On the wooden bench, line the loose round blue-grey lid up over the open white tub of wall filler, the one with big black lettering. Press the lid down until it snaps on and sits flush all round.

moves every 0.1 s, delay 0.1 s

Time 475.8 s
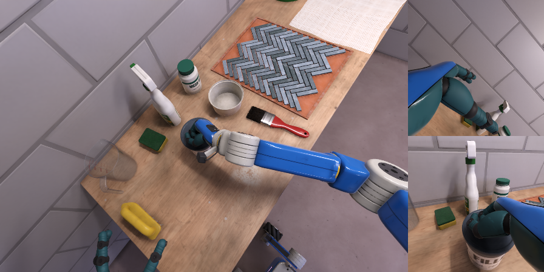C565 R463647307437577488479497598000t534565602i520542564m505541564e577630267 L448597240510500599599500490096t515512623i521394624m504394625e471654130

R500505499m501500500
R501497499
R501485499e498497502
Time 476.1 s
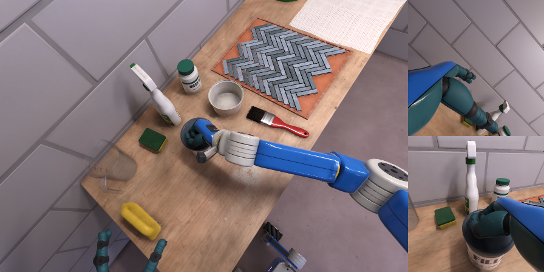C565 R463647307438577488479498598000t534565602i520542564m505541564e577629267 L448597240510500599599500490096t515512623i521394624m504394625e471655130

R503471499
R508459494
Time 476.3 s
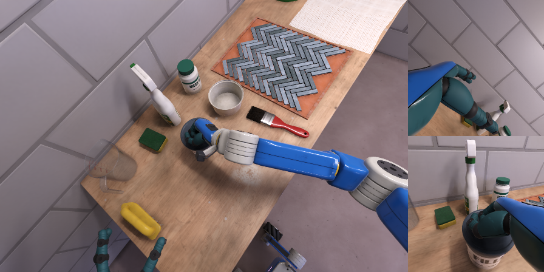C565 R463644307438577487479500598000t534565602i520542564m506541564e577628268 L447597241510501599599500490096t515512623i521394624m504394625e471655130

R516455490
R524459486
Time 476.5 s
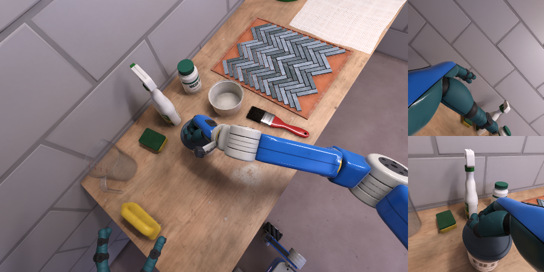C565 R465636306437577487479500598000t534565602i520542564m506541564e579625270 L447597241510501599599500490096t515512623i521394624m504394625e471654130

R530466483e522493503
R532472483
